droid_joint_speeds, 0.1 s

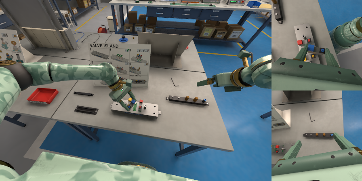R joints 63 67 -57 120 84 -83 -116, 511 -297 241, 54 12 -83, 20 -98 -1, 110. L joints 81 40 -99 100 124 -64 126, 415 81 121, -21 -52 -83, -88 47 -7, 55. Torso joints 351. Base. Camera 136 11 600, 61 9 -78, 15 -99 0

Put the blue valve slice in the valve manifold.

[0.00, -0.01, 0.00, 0.00, 0.00, -0.01, 0.01, 0.00, -0.36, 0.12, 0.13, -0.10, -0.26, 1.02, 0.49, 0.59, 0.000, 0.000, 0.000, 0.00]
